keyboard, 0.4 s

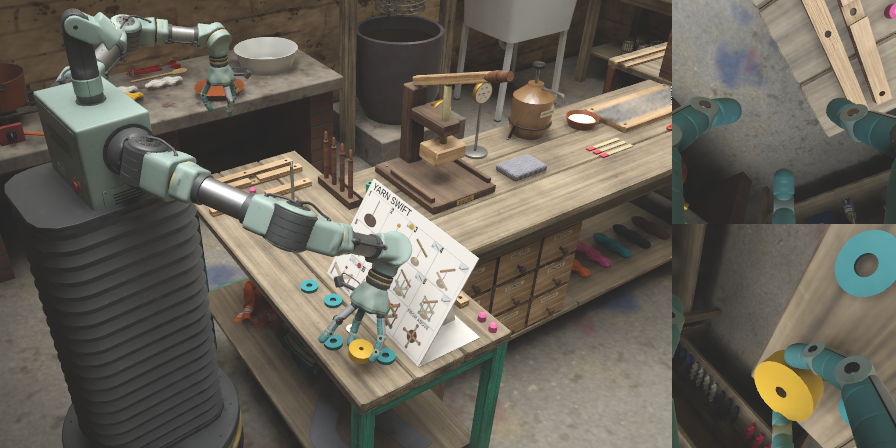R 30 1130 1173, -39 84 -38, 77 52 37, 87, tips 0 -86 146, 7 5 146, -53 29 151. L -381 966 2125, 0 100 0, 52 0 -85, 72, tips 0 44 147, 38 -22 146, -38 -22 146. Base. Camera 1959, 0 56 83, 100 1 0

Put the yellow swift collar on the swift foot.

R> a6 r77 w57 i14 q19 j8 x15 L> f1
